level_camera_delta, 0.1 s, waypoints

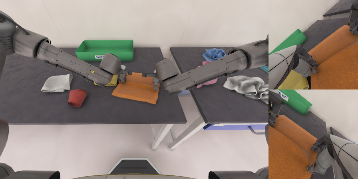R 130 457 435, 1 100 -1, 16 1 99, 54, tips 13 16 134, 25 86 135, 7 86 135, -11 86 131. L -71 464 483, 0 100 0, -16 1 -99, 0, tips 17 -40 135, 25 -54 136, 3 -59 136, -11 -52 132. Base. Head 0 49. Camera 483, 0 75 66, 100 0 0

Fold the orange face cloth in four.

R500504501501500500499t500500500i500500500m500499500r500500500 L499503499499500499499t506455475i493525487m502513493r500500500 B500500500 E500500
